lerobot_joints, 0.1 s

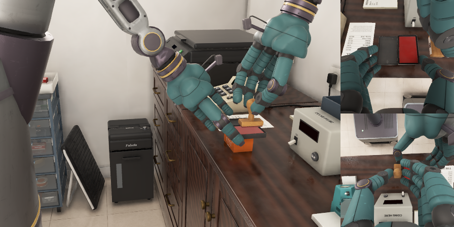R joints 53 35 -19 96 14 54 -76, 298 -694 179, 0 38 -93, 100 -3 -1, 27, tips 0 -28 232, 37 22 234, 0 28 235, -37 24 234. L joints -44 90 12 80 -36 -6 79, 399 -657 70, 1 -67 -74, -100 0 0, 141, tips 0 88 231, 37 -74 235, 0 -81 234, -37 -74 235. Torso joints 242. Camera -556 -303 480, 92 -18 -35, -19 -98 1
{"right_j1.pos": 53.1, "right_j2.pos": 34.7, "right_j3.pos": -19.1, "right_j4.pos": 95.6, "right_j5.pos": 14.5, "right_j6.pos": 53.9, "right_j7.pos": -76.0, "right_grip.pos": 13, "right_thumb_x.pos": 0.0, "right_thumb_y.pos": -27.6, "right_thumb_z.pos": 231.6, "right_index_x.pos": 36.8, "right_index_y.pos": 22.1, "right_index_z.pos": 233.5, "right_middle_x.pos": 0.0, "right_middle_y.pos": 27.7, "right_middle_z.pos": 234.9, "right_ring_x.pos": -36.8, "right_ring_y.pos": 24.2, "right_ring_z.pos": 233.5, "left_j1.pos": -43.8, "left_j2.pos": 89.9, "left_j3.pos": 12.3, "left_j4.pos": 79.7, "left_j5.pos": -36.0, "left_j6.pos": -6.4, "left_j7.pos": 78.5, "left_grip.pos": 70, "left_thumb_x.pos": 0.0, "left_thumb_y.pos": 88.0, "left_thumb_z.pos": 231.4, "left_index_x.pos": 36.8, "left_index_y.pos": -74.4, "left_index_z.pos": 234.6, "left_middle_x.pos": 0.0, "left_middle_y.pos": -80.9, "left_middle_z.pos": 234.3, "left_ring_x.pos": -36.8, "left_ring_y.pos": -74.3, "left_ring_z.pos": 234.6, "t1.pos": 241.9}

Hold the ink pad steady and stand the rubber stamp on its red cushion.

{"right_j1.pos": 51.9, "right_j2.pos": 36.8, "right_j3.pos": -18.1, "right_j4.pos": 92.2, "right_j5.pos": 14.6, "right_j6.pos": 54.3, "right_j7.pos": -74.7, "right_grip.pos": 6, "right_thumb_x.pos": 0.0, "right_thumb_y.pos": -22.8, "right_thumb_z.pos": 230.2, "right_index_x.pos": 36.9, "right_index_y.pos": 22.7, "right_index_z.pos": 233.6, "right_middle_x.pos": 0.0, "right_middle_y.pos": 21.0, "right_middle_z.pos": 232.9, "right_ring_x.pos": -36.9, "right_ring_y.pos": 24.9, "right_ring_z.pos": 233.6, "left_j1.pos": -43.7, "left_j2.pos": 89.9, "left_j3.pos": 12.4, "left_j4.pos": 79.7, "left_j5.pos": -36.1, "left_j6.pos": -6.3, "left_j7.pos": 78.5, "left_grip.pos": 62, "left_thumb_x.pos": 0.0, "left_thumb_y.pos": 84.2, "left_thumb_z.pos": 231.8, "left_index_x.pos": 36.9, "left_index_y.pos": -74.5, "left_index_z.pos": 234.6, "left_middle_x.pos": 0.0, "left_middle_y.pos": -75.2, "left_middle_z.pos": 234.4, "left_ring_x.pos": -36.9, "left_ring_y.pos": -74.7, "left_ring_z.pos": 234.6, "t1.pos": 241.9}
